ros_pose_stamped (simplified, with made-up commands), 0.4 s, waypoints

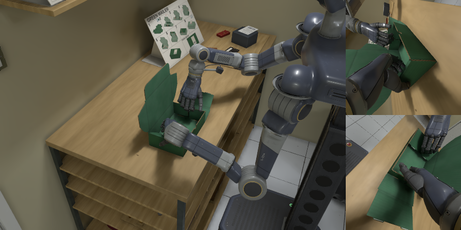R 471 -33 885, 1 -32 -95, 4 95 -32, 0, tips 64 95 80, 23 81 105, 5 84 111, -13 78 106, -32 69 91. L 499 215 865, 58 -4 -82, 0 100 -5, 43, tips 15 -19 125, 21 -81 126, 4 -72 125, -12 -73 122, -28 -77 109. Base. Camera 71 1046 1762, 33 -70 -64, -90 -43 0
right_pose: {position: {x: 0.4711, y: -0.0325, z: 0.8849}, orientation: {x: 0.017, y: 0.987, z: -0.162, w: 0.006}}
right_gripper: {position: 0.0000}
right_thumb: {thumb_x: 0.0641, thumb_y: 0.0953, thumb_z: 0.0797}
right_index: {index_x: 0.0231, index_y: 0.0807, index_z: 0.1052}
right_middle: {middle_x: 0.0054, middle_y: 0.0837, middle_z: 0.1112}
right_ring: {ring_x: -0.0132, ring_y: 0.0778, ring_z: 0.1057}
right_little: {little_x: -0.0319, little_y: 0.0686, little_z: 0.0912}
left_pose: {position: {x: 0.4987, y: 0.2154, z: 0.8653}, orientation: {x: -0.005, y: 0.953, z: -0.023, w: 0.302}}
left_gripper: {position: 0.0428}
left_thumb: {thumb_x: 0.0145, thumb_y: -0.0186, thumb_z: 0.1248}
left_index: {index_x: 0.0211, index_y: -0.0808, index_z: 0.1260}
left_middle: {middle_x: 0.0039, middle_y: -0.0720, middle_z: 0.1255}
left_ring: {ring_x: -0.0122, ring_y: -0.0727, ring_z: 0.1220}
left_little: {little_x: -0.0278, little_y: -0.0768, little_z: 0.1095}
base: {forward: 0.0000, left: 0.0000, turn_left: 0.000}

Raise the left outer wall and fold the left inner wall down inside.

right_pose: {position: {x: 0.4704, y: -0.0352, z: 0.8752}, orientation: {x: 0.016, y: 0.984, z: -0.178, w: -0.003}}
right_thumb: {thumb_x: 0.0640, thumb_y: 0.0956, thumb_z: 0.0793}
right_index: {index_x: 0.0241, index_y: 0.0837, index_z: 0.1062}
right_ring: {ring_x: -0.0152, ring_y: 0.0848, ring_z: 0.1087}
right_little: {little_x: -0.0323, little_y: 0.0694, little_z: 0.0909}
left_pose: {position: {x: 0.4990, y: 0.2207, z: 0.8543}, orientation: {x: 0.030, y: 0.953, z: 0.004, w: 0.302}}
left_gripper: {position: 0.0323}
left_thumb: {thumb_x: 0.0155, thumb_y: -0.0259, thumb_z: 0.1236}
left_index: {index_x: 0.0212, index_y: -0.0765, index_z: 0.1251}
left_middle: {middle_x: 0.0037, middle_y: -0.0698, middle_z: 0.1245}
left_ring: {ring_x: -0.0122, ring_y: -0.0706, ring_z: 0.1220}
left_little: {little_x: -0.0278, little_y: -0.0728, little_z: 0.1095}
base: {forward: -0.0002, left: 0.0000, turn_left: 0.000}
